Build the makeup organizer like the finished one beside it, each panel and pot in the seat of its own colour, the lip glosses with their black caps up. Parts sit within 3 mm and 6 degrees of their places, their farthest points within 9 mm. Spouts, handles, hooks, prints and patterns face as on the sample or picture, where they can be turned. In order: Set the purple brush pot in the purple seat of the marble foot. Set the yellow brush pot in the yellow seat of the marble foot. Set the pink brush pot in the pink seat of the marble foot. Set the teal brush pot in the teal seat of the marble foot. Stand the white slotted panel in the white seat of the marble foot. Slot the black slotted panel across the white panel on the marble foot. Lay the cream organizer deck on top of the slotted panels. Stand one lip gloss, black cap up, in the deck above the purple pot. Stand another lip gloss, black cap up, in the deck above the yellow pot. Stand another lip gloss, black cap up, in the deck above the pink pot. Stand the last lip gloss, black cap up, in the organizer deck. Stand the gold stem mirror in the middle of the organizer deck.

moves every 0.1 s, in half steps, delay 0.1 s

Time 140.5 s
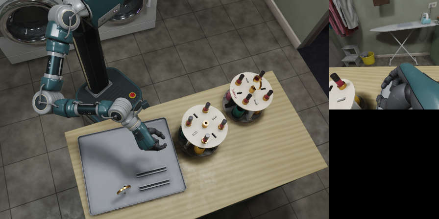C565 R514786344570570516523499403012t515528624i516566625m506543574r490540566l479539559e396775384

R426528426498484504500
R426528426498484504500
R426526426498484504500
R426526426498484504500
R428528427498484504500
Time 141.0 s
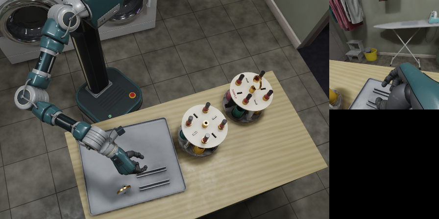C565 R494794323564572525536499407014t515526624i515567625m506543574r490540566l479539560e387768384

R428526427498484504500
R428526427498484504500
R434526432498484504500
R445526445498486504500
R461522463498490504500
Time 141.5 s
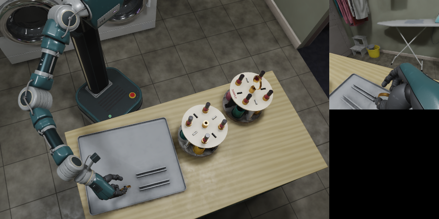C565 R475801304558574532548500413014t515526624i515567625m506543574r490540566l479539560e396769381

R477516480
R488508493
hold
hold
hold
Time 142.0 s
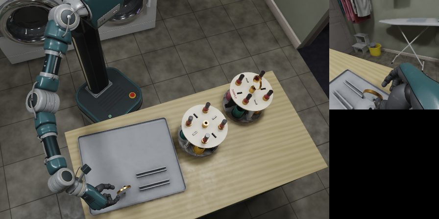C565 R471805299556575534551500414014t515526624i515567625m506543574r490540566l479539560e399769380

R501504503
R501510503
R504518505
R505524507
R509528509
R509530509
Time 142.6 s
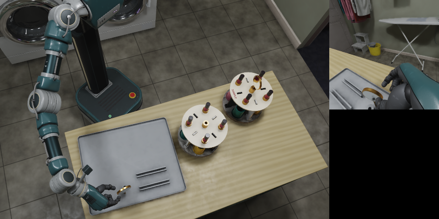C565 R471809300556576534551500414014t515526624i515567625m506543574r490540566l479539560e401771380

R510530510
R509526509t500502500i500499500
R507516508t500504500i500497500
R503508506t500504500
R502502505t500504500i500497500
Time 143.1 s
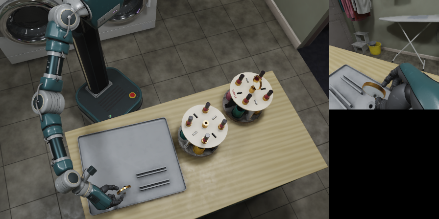C565 R474816301556576534551500414011t515528624i516566625m506543574r490540566l479539560e403773381

R500500504t500503500i500497500
Rt500503500i500497500
Rt500503500i500496500
Rt500503500i500496500
Rt500503500i500496500
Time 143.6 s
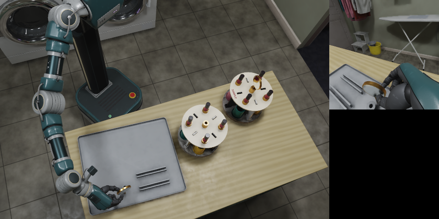C565 R474817301556576534551500414004t515533624i516561625m506543574r490540566l479539560e403773381

Rt499503500i500496500
Rt499503500i500496500
Rt500504500i501496500
Rt500499500i500498500
Rt501506498i501494498l500500499
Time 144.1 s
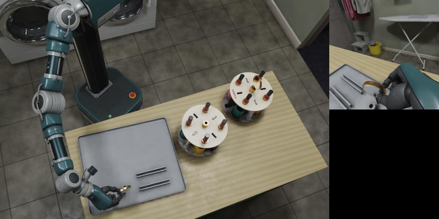C565 R474817301556576534551500414000t515536625i516557626m506543574r490540566l479539560e403773381

Rt501512495i502488495m500500497r500500497l500500497
Rt502517493i503485493l501500497
Rt502516494m500500497r500500497
Ri503485494m500500497r500500497l501501497
Ri502485494m500500497r500500497
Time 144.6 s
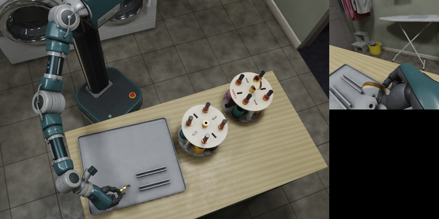C565 R474817301556576534551500414000t515538623i517556625m507543571r490540563l479539557e403773381

Rm500500497
Rm500500497r500500497l500500498
hold
R500494504m500500497r500501497l500500498
R500490504
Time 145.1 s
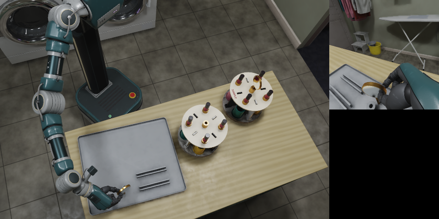C565 R474817301556576534551500414000t515538623i516556625m507543567r491540559l479540553e403773381

R498480504
R498468504t503515495m500501498r499501499l500501499
R502456505
R508450511e488480493
R517446518m500501499r500502499l500501499
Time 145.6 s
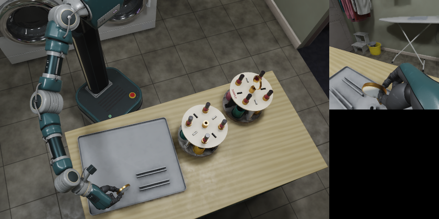C565 R474810301556576534551500414000t515538624i516556625m507544564r490541557l478541552e400771381

R531444531500498500500
R548448542500496500500
R564450553500496500500
R572450560500496500500
R575450563500494500500
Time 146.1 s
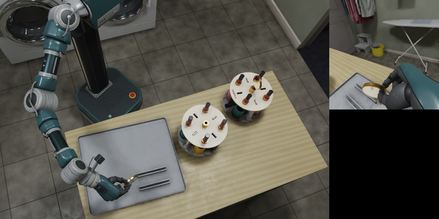C565 R486797310555576535553500415000t515538624i516556625m507545563r490543556l478542551e398768380

R573450562
R576450562500496500500
R576450562500496500500
R577452564500494500500e537490491
R575454563500494500500
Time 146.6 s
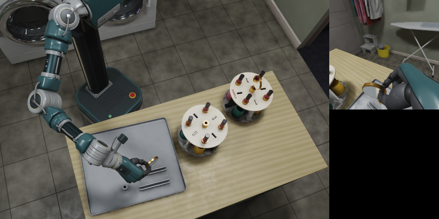C565 R506785326554576537557500418000t515538624i516556625m507545563r490543556l478542551e404767378

R577456564501494498500
R578464565
R582470567500496500500
R582472567500494500500
R582474567500494500500
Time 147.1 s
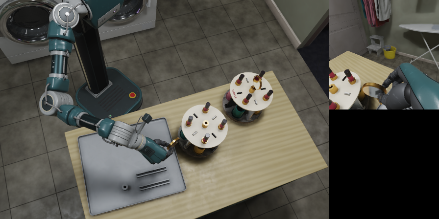C565 R527775342552575540561501420000t515538624i516556625m507545563r490543556l478542551e418766377

R582474567500496500500
R582474567498496499500
R580476566498496499500
R578480565500494500500e569488510
R569484558e561486510
